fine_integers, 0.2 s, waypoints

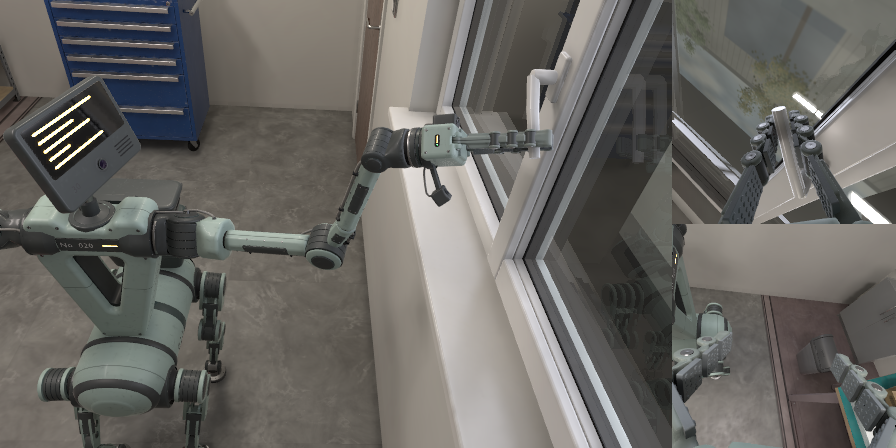R 308 -305 1195, 39 66 -64, 92 -33 22, 116. L 362 827 1452, 36 87 33, -63 49 -60, 15. Camera 977 502 1811, -76 5 -65, 2 100 6
30750,-30471,119546,-20468,-15943,-11324,11600,36206,82711,145170,-9951,7413,4234,1541

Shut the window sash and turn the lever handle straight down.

30795,-30430,119509,-20474,-15945,-11316,11600,33195,84201,143170,-10073,8621,5343,15
